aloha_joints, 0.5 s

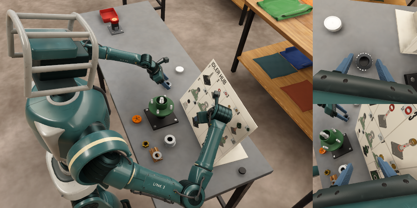R joints 52 34 -40 93 -106 85 -29, 540 -131 186, 20 52 -83, 93 -36 0, 72. L joints 53 49 -71 82 -119 43 13, 594 267 23, 52 -23 -82, -39 -92 1, 65. Torso joints 471. Base. Camera -2 -623 1108, 33 55 -77, 87 -49 1
[0.920, 0.854, -1.238, 1.430, -2.079, 0.743, 0.219, 0.59, 0.908, 0.599, -0.691, 1.620, -1.843, 1.481, -0.503, 0.65, 0.471, 0.000, 0.000, 0.000]

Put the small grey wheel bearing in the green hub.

[0.918, 0.854, -1.237, 1.431, -2.081, 0.741, 0.221, 0.23, 0.908, 0.599, -0.691, 1.620, -1.843, 1.481, -0.503, 0.65, 0.471, 0.000, 0.000, 0.000]
